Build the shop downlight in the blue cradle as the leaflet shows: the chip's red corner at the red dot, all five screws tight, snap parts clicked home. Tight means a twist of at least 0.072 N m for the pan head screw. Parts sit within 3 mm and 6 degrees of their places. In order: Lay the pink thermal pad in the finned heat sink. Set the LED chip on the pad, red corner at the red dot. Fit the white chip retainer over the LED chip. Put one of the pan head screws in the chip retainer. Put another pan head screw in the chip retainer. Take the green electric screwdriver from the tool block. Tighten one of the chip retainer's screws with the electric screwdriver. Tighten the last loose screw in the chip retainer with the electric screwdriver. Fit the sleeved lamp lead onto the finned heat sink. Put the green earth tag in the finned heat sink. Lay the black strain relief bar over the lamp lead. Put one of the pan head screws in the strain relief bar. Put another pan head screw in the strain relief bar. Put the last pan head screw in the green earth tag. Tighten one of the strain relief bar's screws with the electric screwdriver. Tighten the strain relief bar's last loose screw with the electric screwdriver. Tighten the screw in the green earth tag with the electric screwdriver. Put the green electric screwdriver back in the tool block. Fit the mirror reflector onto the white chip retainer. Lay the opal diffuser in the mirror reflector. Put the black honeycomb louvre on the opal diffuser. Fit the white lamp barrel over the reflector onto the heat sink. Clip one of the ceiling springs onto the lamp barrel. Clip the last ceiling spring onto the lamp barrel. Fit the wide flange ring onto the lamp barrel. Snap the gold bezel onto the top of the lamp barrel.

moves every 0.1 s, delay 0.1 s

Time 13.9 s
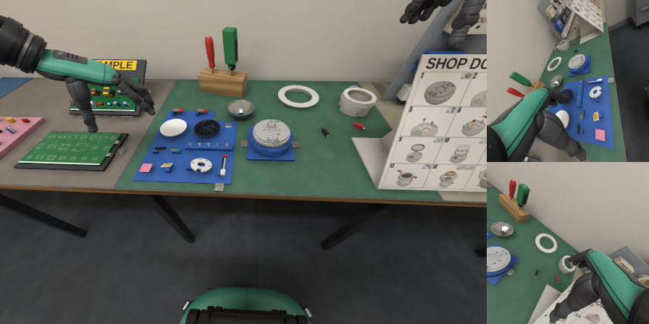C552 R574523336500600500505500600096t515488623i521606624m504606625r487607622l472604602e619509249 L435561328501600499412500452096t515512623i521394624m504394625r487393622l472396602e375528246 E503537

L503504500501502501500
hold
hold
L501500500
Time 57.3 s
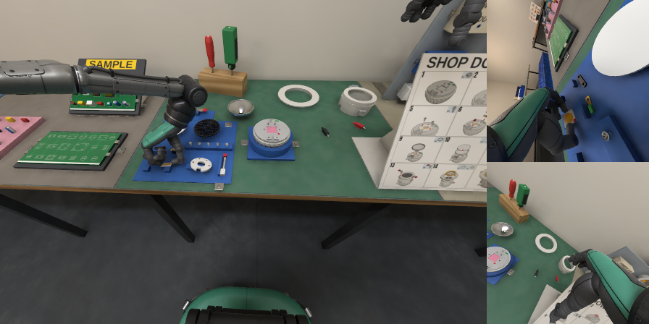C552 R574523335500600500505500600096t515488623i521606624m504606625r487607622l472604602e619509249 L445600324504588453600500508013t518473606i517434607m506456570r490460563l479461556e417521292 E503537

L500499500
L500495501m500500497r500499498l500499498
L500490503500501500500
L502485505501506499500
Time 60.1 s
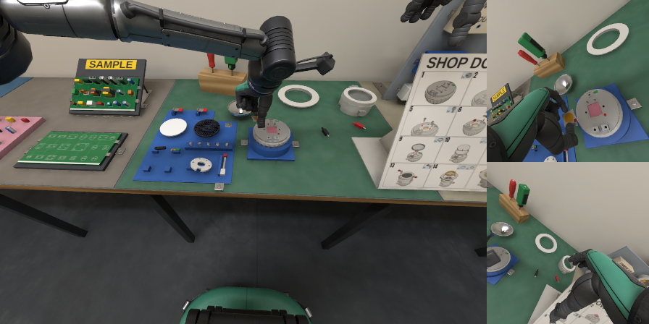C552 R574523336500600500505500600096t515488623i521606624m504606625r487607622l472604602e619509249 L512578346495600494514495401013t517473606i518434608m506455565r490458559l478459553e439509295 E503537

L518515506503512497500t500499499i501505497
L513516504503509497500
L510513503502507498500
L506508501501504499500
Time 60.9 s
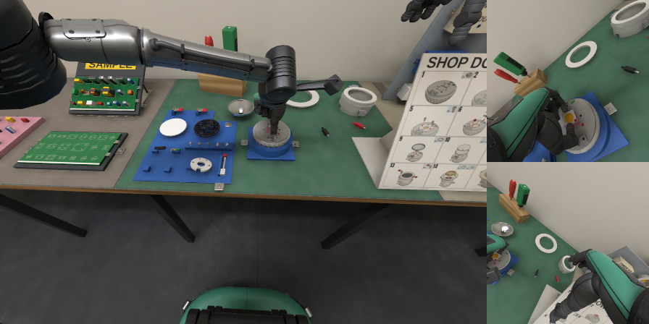C552 R574523336500600500505500600096t515488623i521606624m504606625r487607622l472604602e619509249 L520585349500600499495499400013t518473607i518435607m506455565r490458559l478459553e440514296 E503537

hold
hold
L499502499498500500500
L498504499496501500500
L498506499496501500500
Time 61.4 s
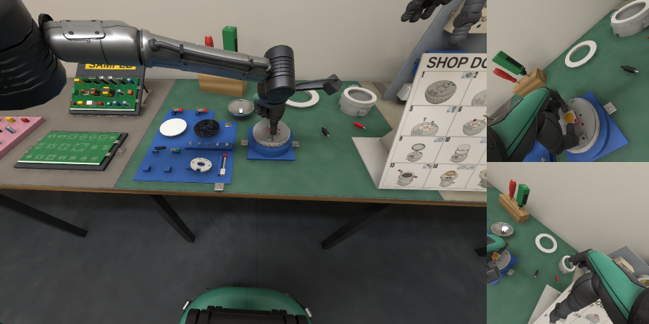C552 R574523336500600500505500600096t515488623i521606624m504606625r487607622l472604602e619509249 L520586349500600497495497400013t518473607i518435607m506455565r490458559l478459553e440514296 E503537

L499507500
L499506500499500500500
L500504500
hold
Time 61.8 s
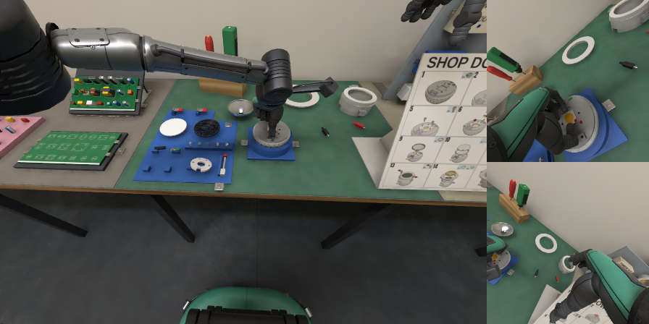C552 R574523335500600500505500600096t515488623i521606624m504606625r487607622l472604602e619509248 L519588349500600494494494400013t518473607i518435607m506455565r490458559l478459553e440516297 E503537

hold
hold
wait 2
L500500499500500501500
hold
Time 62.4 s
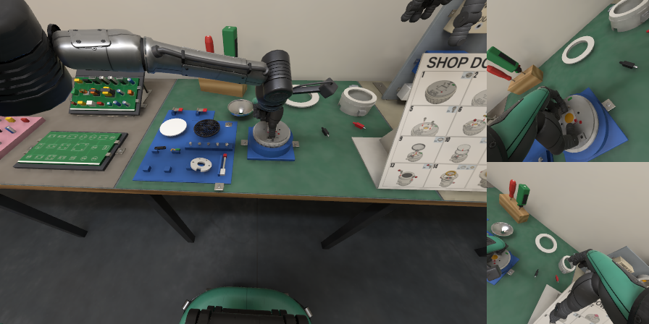C552 R574523335500600500505500600096t515488623i521606624m504606625r487607622l472604602e619509248 L520588349500600494494494400013t518473607i518435607m506455565r490458559l478459553e440516297 E503537

L500500499500500501500
hold
hold
Lt499499499i500502499
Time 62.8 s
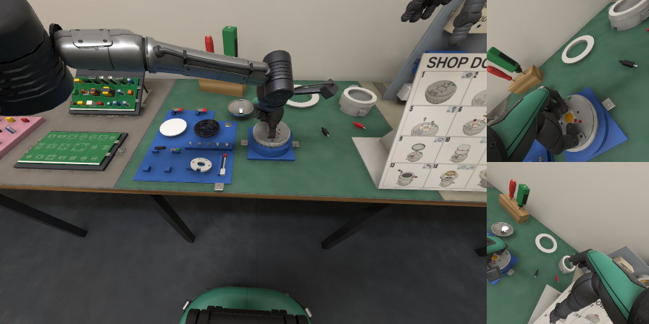C552 R574523336500600500505500600096t515488623i521606624m504606625r487607622l472604602e619509248 L520589348498600494494494400013t518473607i518435607m506455565r490458559l478459553e441516297 E503537

L500499500t499500500i500501500
Lt500501500i500499500
Lt500502500i500498500
Lt500503500i500497500
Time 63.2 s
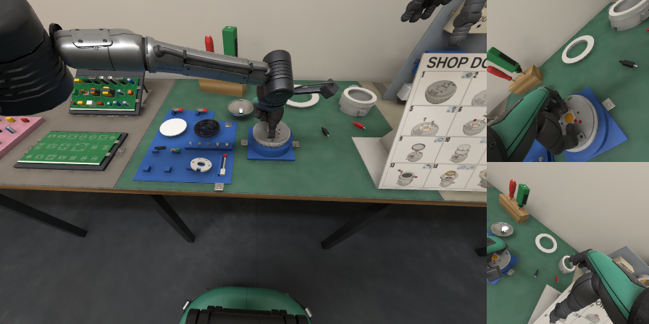C552 R574523335500600500505500600096t515488623i521606624m504606625r487607622l472604602e619509248 L520588348498600494494494400014t517474607i518434607m506455565r490458559l478459553e441516297 E503537

Lt499503500i499496500m500501504r500501503l500501502
Lm500500506r501502503l501502503
Li499498500m500500506r501502504l501502503
Lm500500505r500501503l501501503
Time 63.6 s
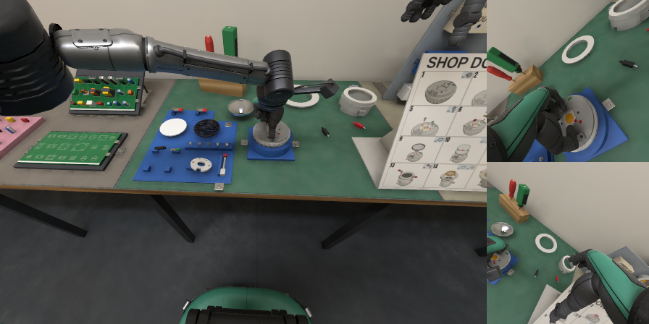C552 R574523335500600500505500600096t515488623i521606624m504606625r487607622l472604602e619509248 L520588348498600494494494400019t517477607i517430607m506456570r490460561l479461556e441516297 E503537

hold
Lm500501502r500500502
Ll500500501
Lm500500501r500499502
Ll500499501
hold
L500499500
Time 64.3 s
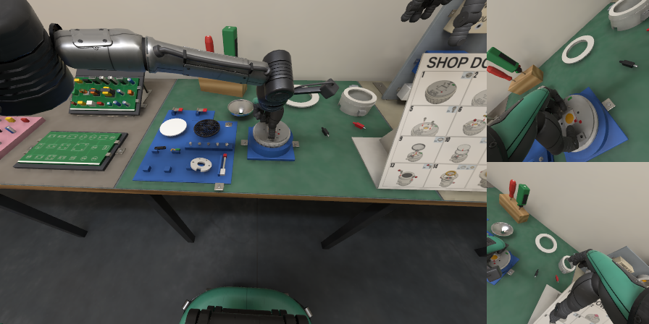C552 R574523336500600500505500600096t515488623i521606624m504606625r487607622l472604602e619509248 L520588348498600494494494400019t517477607i517430607m506456574r490460566l479461559e441516297 E503537

L499494500e499493498
L500487500
L500480499
L500478499
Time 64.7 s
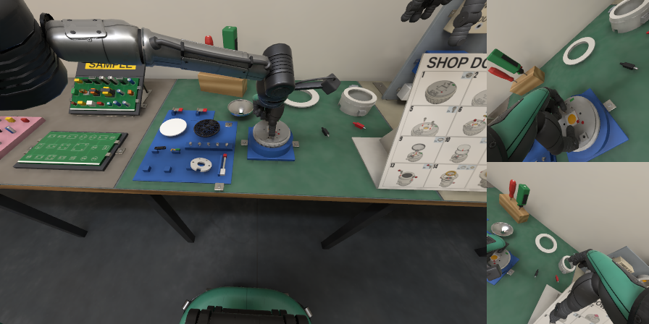C552 R574523336500600500505500600096t515488623i521606624m504606625r487607622l472604602e619509249 L520584348498600494494494400019t517477607i517430607m506456574r490460566l479461559e441513296 E503537

L500481500
L500487500
L500494500
hold
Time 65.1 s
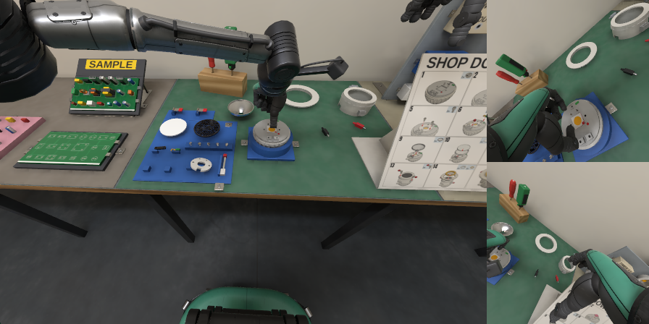C552 R574523336500600500505500600096t515488623i521606624m504606625r487607622l472604602e619509249 L520579348498600494494494400019t517477607i517430607m506456574r490460566l479461559e440511296 E503537

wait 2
Lt500501501i500498503m500500501
Lt501505508i500491511m499499511
Lt501517516i501479517m498488532
Lt501528515i505471513m499459546
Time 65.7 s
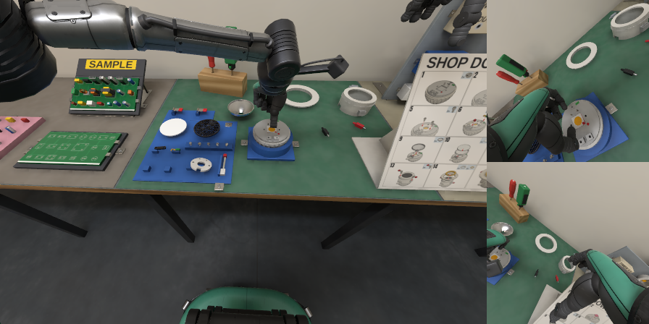C552 R574523336500600500505500600096t515488623i521606624m504606625r487607622l472604602e619509249 L520579348498600494494494400032t517484616i517418620m505455589r490460566l479461559e440511296 E503537

Lt499528508i505476505m501446538
Lt499517501i506488499m502452517
Lt498508499m502473502
hold
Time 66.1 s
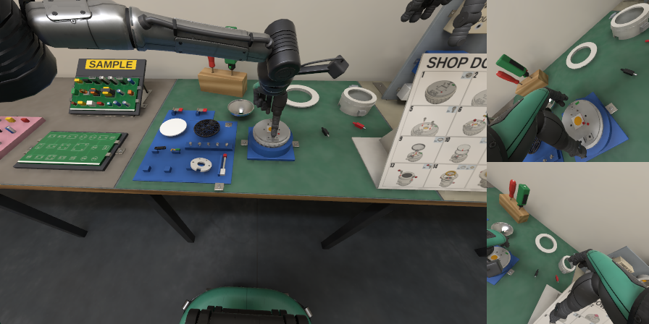C552 R574523336500600500505500600096t515488623i521606624m504606625r487607622l472604602e619509249 L520579348498600494494494400096t517511624i523396625m506400626r490460566l479461559e440511296 E503537

Lm500496499
L500498499500502500500t499494501i500505500m500506500
L500498499500507500500t499489501i500510500m500512500
L501498499501512500500t500486501i500509500m500512500
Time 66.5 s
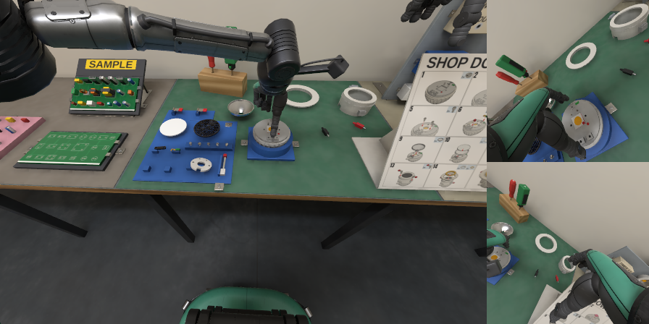C552 R574523336500600500505500600096t515488623i521606624m504606625r487607622l472604602e619509249 L520578348498600494490494401089t515506624i523403627m506400625r490460566l479461559e439511296 E503537

L502499499501516500500t500494500i500506498m500505500
L503499499501519499500t500495500i500500499m500505500e489501499
L503499500500520499500t500497500m500502500
L503499499500521499500t500492501i500502501m500505500r500500498l500500499
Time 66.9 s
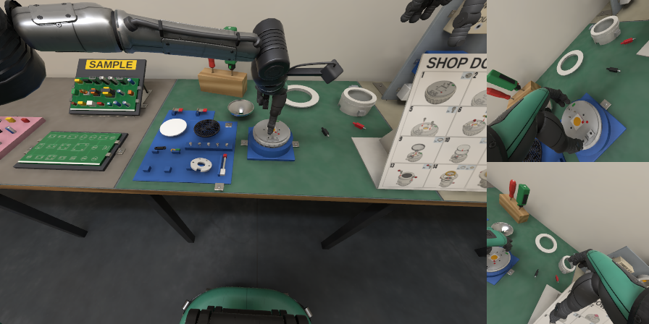C552 R574523336500600500505500600096t515488623i521606624m504606625r487607622l472604602e619509249 L521578348498600496469495405075t515498624i523408625m506408625r490460566l479461559e436513296 E503537

L503500499500521499500t500498500i500501500m500501500r499500500l500500501
L503499499501521499500t500501500i500502500r500500501l500500501
L502499500501520499500r500500501
L502499499501520499500
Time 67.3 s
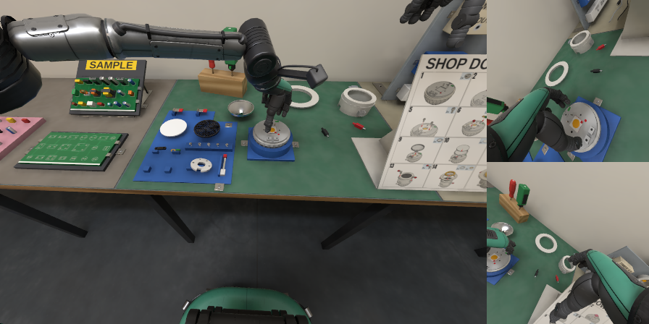C552 R574523336500600500505500600096t515488623i521606624m504606625r487607622l472604602e619509248 L522578348497600497440496420071t515495625i523410625m506410625r490460566l478461560e431516296 E503537

L502500499500520499500t500501500
L503500499500520499500e497508501
L503500499500520499500
L503499499501520499500
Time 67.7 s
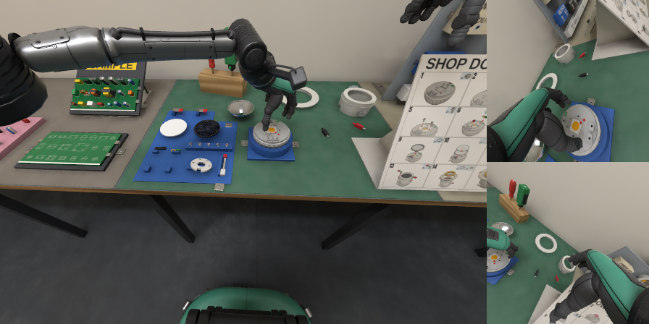C552 R574523336500600500505500600096t515488623i521606624m504606625r487607622l472604602e619509249 L523578348498600498420497440071t515496625i523410625m506409625r490460566l478461560e429520296 E503537

L502500499501521499500
L502500499500521499500
L502500499500520500500
L503500499500520500500
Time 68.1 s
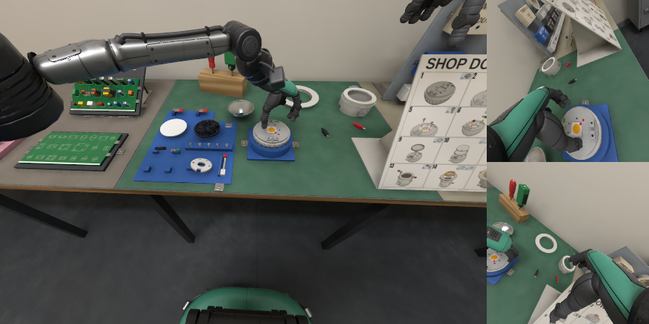C552 R574523336500600500505500600096t515488623i521606624m504606625r487607622l472604602e619509249 L524578347499600499408498462071t515496625i523410625m506409625r490460566l478461560e429525297 E503537

L503500498500521499500
L502500499500521499500
L502500499501520499500
L502504499500517500500e513506502
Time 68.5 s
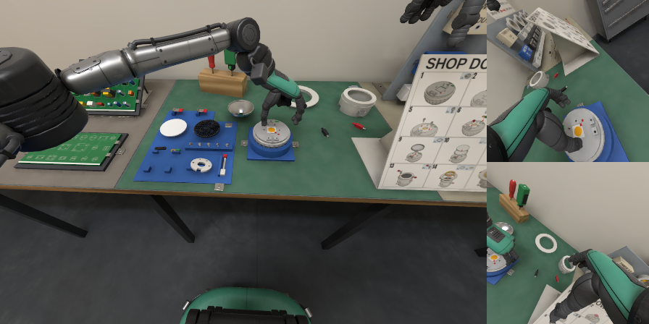C552 R574523336500600500505500600096t515488623i521606624m504606625r487607622l472604602e619509249 L525578347499600499401499490071t515496625i523410625m506409625r490460566l478461560e433531298 E503537

L502510499500512500500
L501512500500507500500
hold
hold
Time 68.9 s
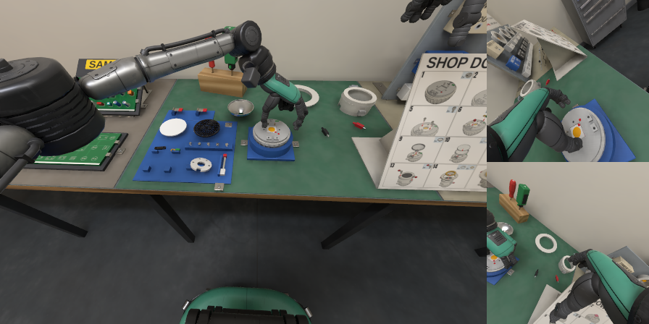C552 R574523336500600500505500600096t515488623i521606624m504606625r487607622l472604602e619509248 L526582347500600499400500505071t515496625i523410625m506409625r490460566l478461560e437534298 E503537

hold
hold
L500500500
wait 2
L501504500
L502508500
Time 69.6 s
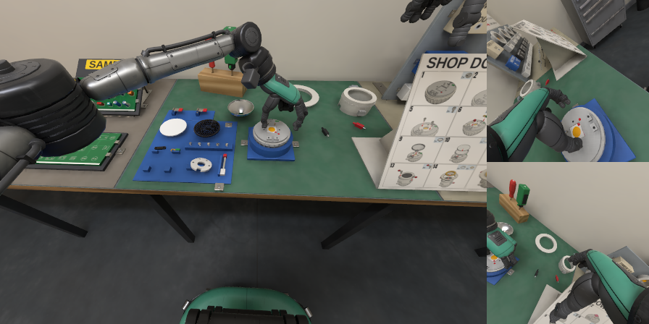C552 R574523336500600500505500600096t515488623i521606624m504606625r487607622l472604602e619509249 L526582347500600500400500505071t515496625i523410625m506409625r490460566l478461560e437534298 E503537

L503509500
L503505500
L503502500
L503502500
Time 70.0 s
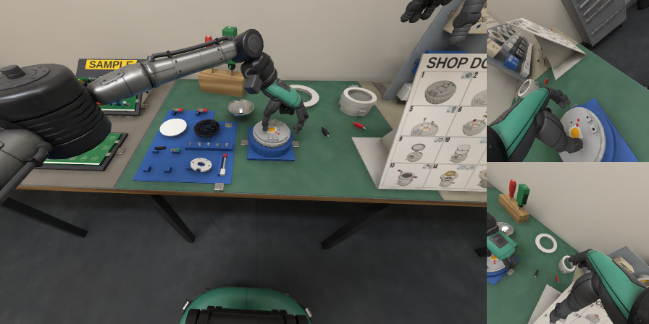C552 R574523336500600500505500600096t515488623i521606624m504606625r487607622l472604602e619509249 L527584347500600500400500505073t515498624i523410625m506409625r490460566l478461560e439535299 E503537

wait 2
Lt500496500
hold
Lt499495500
hold
Lt499495500
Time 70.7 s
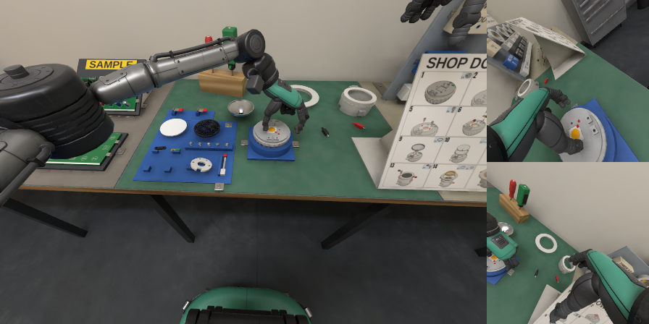C552 R574523336500600500505500600096t515488623i521606624m504606625r487607622l472604602e619509249 L527585347499600500400499505074t515498624i523410625m506409625r490460566l478461560e440535299 E503537

L500499499t500495500
L499495499
L497491499t500496501
L497489499t500501501
L498492499t500503500
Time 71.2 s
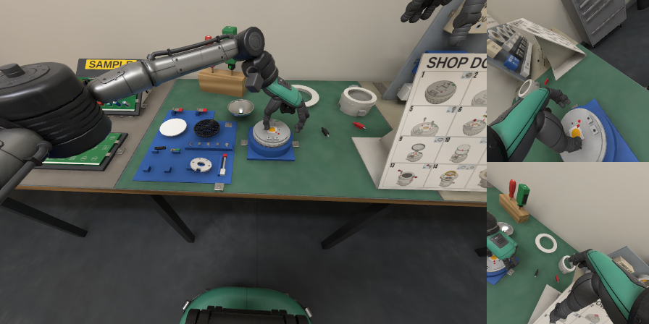C552 R574523336500600500505500600096t515488623i521606624m504606625r487607622l472604602e619509248 L527583347500600500400500505069t515494624i523410625m506409625r490460566l478461560e439534299 E503537

hold
hold
hold
hold
hold
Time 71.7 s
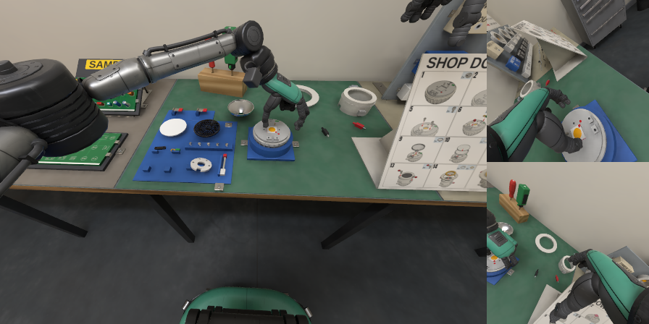C552 R574523336500600500505500600096t515488623i521606624m504606625r487607622l472604602e619509249 L527581347500600500400500505072t515497624i523410625m506409625r490460566l478461560e438534299 E503537

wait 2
L494490497499502500500
L485482494498505500500
L470484489496510501500e481494497
L457494484493515501500e476499496
L450500482492518502500e475503495
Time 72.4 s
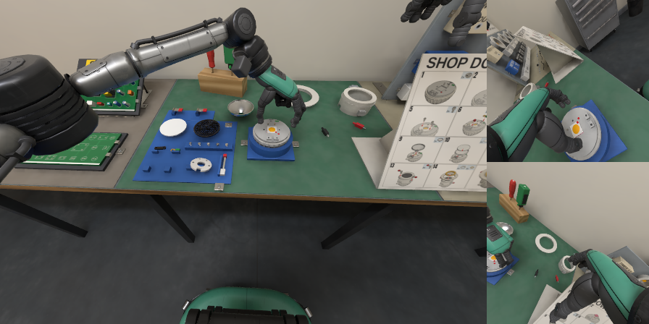C552 R574523336500600500505500600096t515488623i521606624m504606625r487607622l472604602e619509249 L521577344499600497401500512072t515497624i523410625m506409625r490460566l478461560e434532298 E503537

L448503481491519502500e476506494
L449506481491518503500e479506494
L448510481491518503500e480507494
L449515480491519504500e483508494
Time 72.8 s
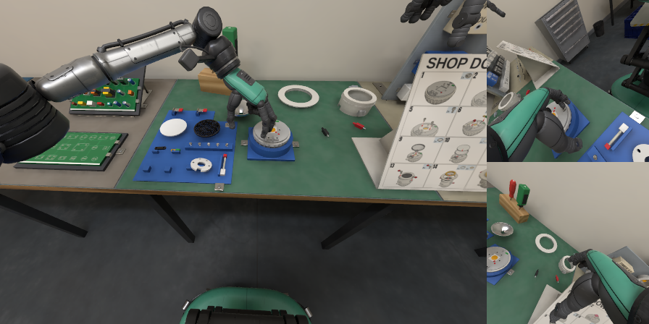C552 R574523336500600500505500600096t515488623i521606624m504606625r487607622l472604602e619509248 L498578336494599486408500539072t515497624i523410625m506409625r490460566l478461560e421535295 E503537

L449519481492519504500e483508493
L451521481492518505500
L454522483493516505500
L468524487494512503500
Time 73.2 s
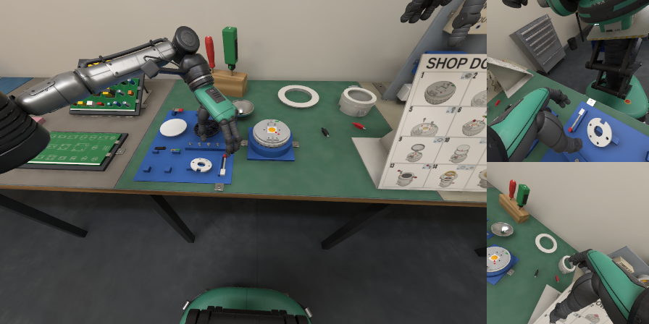C552 R574523336500600500505500600096t515488623i521606624m504606625r487607622l472604602e619509249 L477585328485596478420501560072t515497624i523410625m506409625r490460566l478461560e414538292 E503537

L482524493496507502500
L493516497
hold
hold
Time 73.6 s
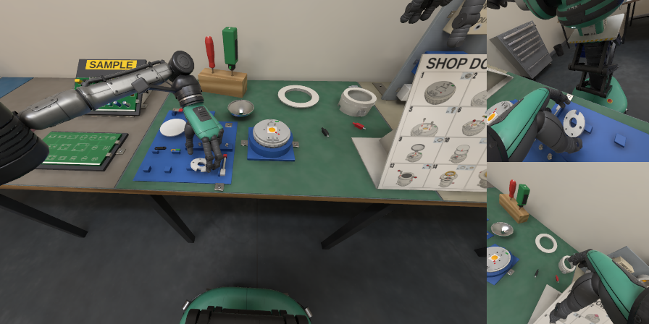C552 R574523336500600500505500600096t515488623i521606624m504606625r487607622l472604602e619509248 L470593325481595476426502567072t515497624i523410625m506409625r490460566l478461560e414541291 E503537

hold
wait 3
L501504500
L501508500
L501510500
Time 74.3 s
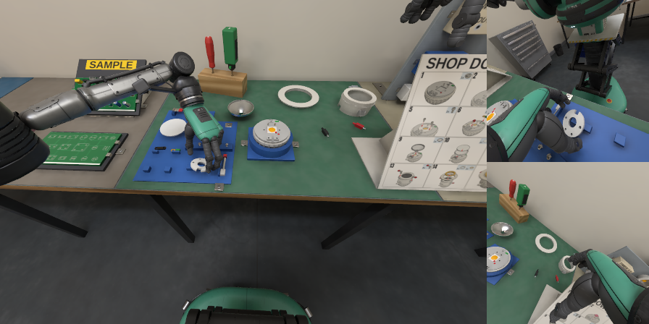C552 R574523336500600500505500600096t515488623i521606624m504606625r487607622l472604602e619509249 L470593325480595476426502567072t515497624i523410625m506409625r490460566l478461560e414542291 E503537

L500509500
L500507500
L500504500
hold
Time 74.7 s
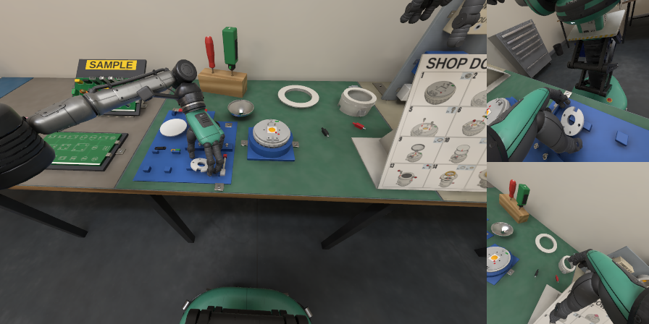C552 R574523336500600500505500600096t515488623i521606624m504606625r487607622l472604602e619509249 L471597325480595475426502567072t515497624i523410625m506409625r490460566l478461560e415543291 E503537

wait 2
Lt500494500i500504500m499505500
hold
Lt500494500i500504500m500505500
Lt500495500i500505500m500505500
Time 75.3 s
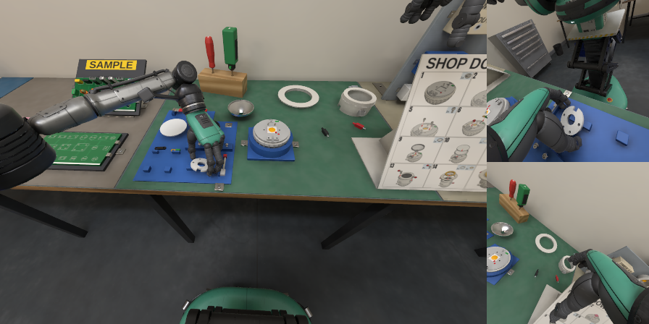C552 R574523336500600500505500600096t515488623i521606624m504606625r487607622l472604602e619509249 L471597325481595475426502567064t515493624i523413625m506413625r490460566l478461560e415543291 E503537

Lt500495500m500505500
Lt500496500i500505500m500505500
L500500500t500496500i500505500m500505500
Lt500501500m501500500
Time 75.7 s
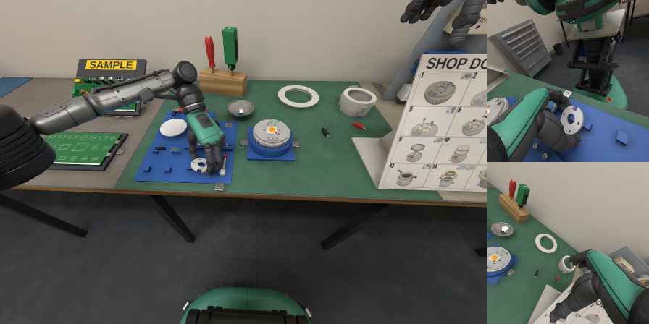C552 R574523336500600500505500600096t515488623i521606624m504606625r487607622l472604602e619509249 L471597325480595476426502567054t515488624i523418626m506419625r490460566l478461560e415543291 E503537

Lt500496500i500501500m500501500l500500499
Lt500491499i500502499m500503499r500500497l500500497
Lt501490499i500502500l501500497
Lt501490499i500504500m500505499r500500497
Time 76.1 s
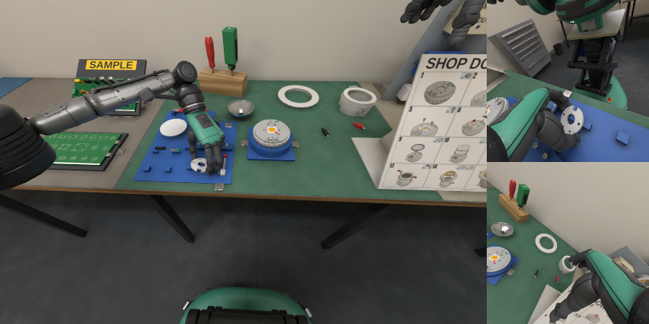C552 R574523336500600500505500600096t515488623i521606624m504606625r487607622l472604602e619509249 L471597325480595476426502567053t515487624i524418625m506419625r490460564l479461557e415543291 E503537

Li499505500m500506499r500500497l501499498
Ll501499498
Lr500500497l500500498
L500499500r500500497l500500498
L500494500e499494501
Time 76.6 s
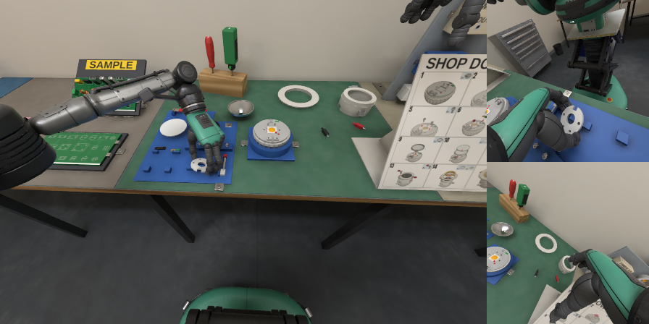C552 R574523336500600500505500600096t515488623i521606624m504606625r487607622l472604602e619509249 L471597325480595476426502567052t515487624i523419625m506420625r490460560l479460555e415543291 E503537

L501488500t500491499m500505499r500499497l500499498
L505478502501500499500
L512472505502500498500
L524470510504499497500r500499499l500499498
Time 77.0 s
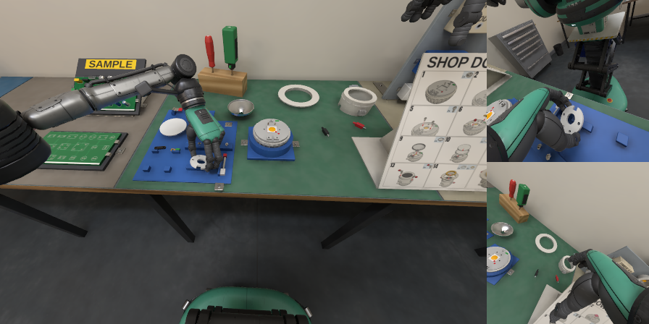C552 R574523335500600500505500600096t515488623i521606624m504606625r487607622l472604602e619509248 L471593326481595476426502567052t515487624i523419625m506420625r490459558l478459553e415541292 E503537

L535474515506499495500
L542477519507498494500e528488511
L544480520507498494500r499499499
L545483520508498495500
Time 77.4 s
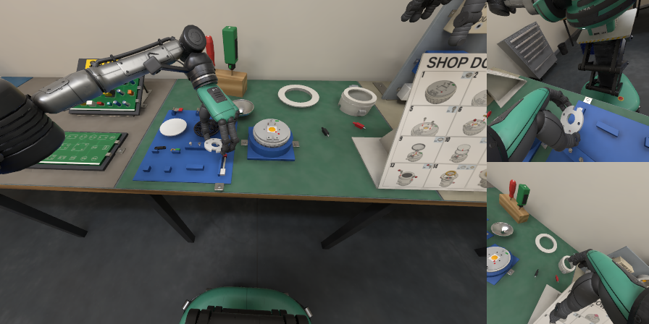C552 R574523335500600500505500600096t515488623i521606624m504606625r487607622l472604602e619509249 L484582332487598483425502566052t515487624i523419625m506420625r490458557l478458551e422537295 E503537

L546487520509499494500
L547491521509499494500
L547495521509498494500
L545500520508498494500e540495501
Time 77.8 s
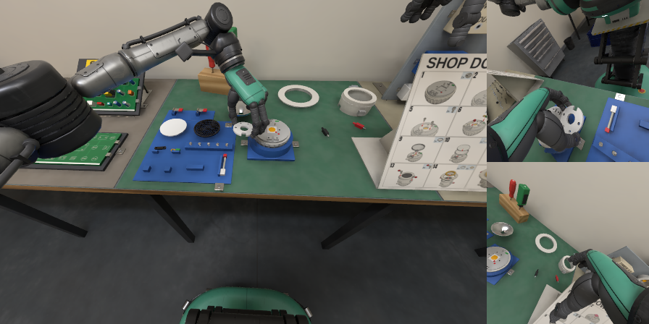C552 R574523336500600500505500600096t515488623i521606624m504606625r487607622l472604602e619509249 L503577340495600493424501564052t515487624i523419625m506420625r490458556l478458551e438534299 E503537

L541504518508498494500e538496500
L529511513506499496500
L515515507504500498500
L504512503502500499500
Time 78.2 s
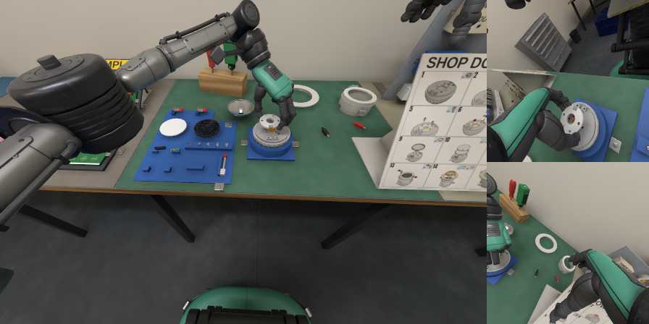C552 R574523336500600500505500600096t515488623i521606624m504606625r487607622l472604602e619509249 L520579348502600503422500563052t515487624i523419625m506420625r490458556l478458551e454534298 E503537

L501505501
Lt499491499r500499500
hold
hold
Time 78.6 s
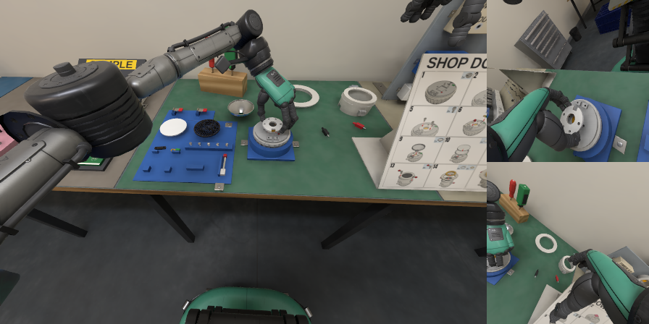C552 R574523336500600500505500600096t515488623i521606624m504606625r487607622l472604602e619509248 L521581348503600504422500563052t515487624i523419625m506420625r490458556l478458551e454534298 E503537

hold
hold
L499502501499501500500
L500504501497502499500
L500506500
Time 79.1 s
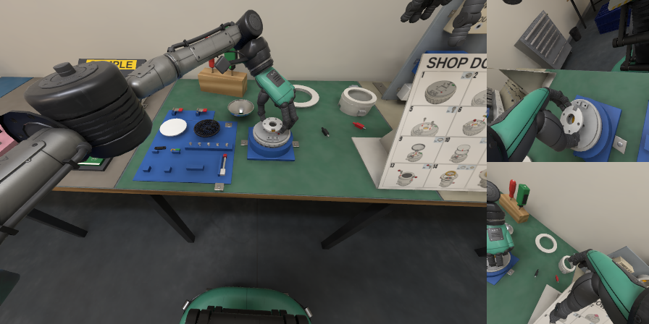C552 R574523336500600500505500600096t515488623i521606624m504606625r487607622l472604602e619509249 L520582349503600503423501563052t514487624i523419625m506420625r490457556l478458551e457535298 E503537

L501505500
L500505500
L500504499
hold
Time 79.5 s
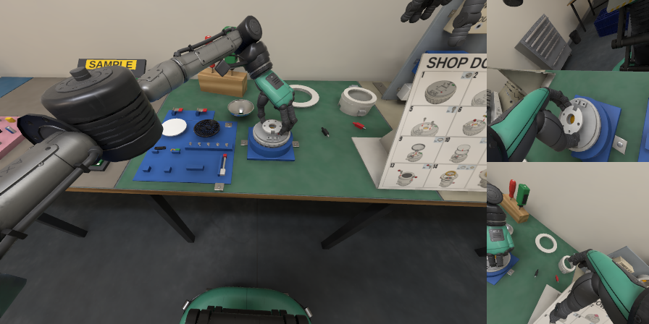C552 R574523336500600500505500600096t515488623i521606624m504606625r487607622l472604602e619509248 L521584349504600501423503564052t514487624i523419625m506420625r490457556l478458551e458536298 E503537

hold
Lt502491500
hold
L500502500499500500500
